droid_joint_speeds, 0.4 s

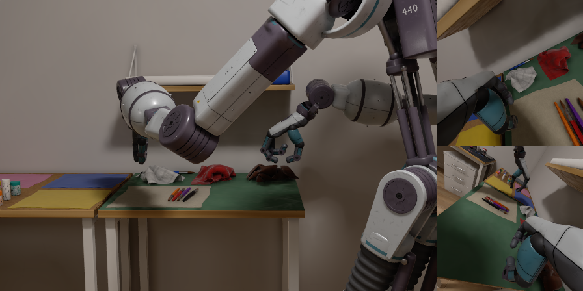R joints 15 48 -28 130 30 -66 21, 479 -182 855, 0 -1 -100, 89 46 0, 11, tips 24 35 133, 26 81 136, 9 54 93. L joints 51 20 -29 79 43 -69 -15, 821 120 876, 0 0 -100, -79 61 0, 30, tips 22 -32 152, 30 -81 154, 6 -84 154. Torso joints 540. Base. Camera -784 1398 1202, 69 -71 -14, -72 -70 -1

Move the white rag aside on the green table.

[0.00, 0.00, 0.00, 0.00, 0.00, 0.00, 0.00, 0.90, 0.000, 0.000, 0.000, 0.000, 0.000, 0.000, 0.000, 0.000, 0.000, 0.15, -0.16, -0.07, -0.33, 0.04, 0.11, -0.19, 0.71, 0.000, -0.001, -0.001, 0.000, 0.000, -0.001, 0.000, 0.000, -0.001, 0.000, 0.000, 0.000, 0.000]
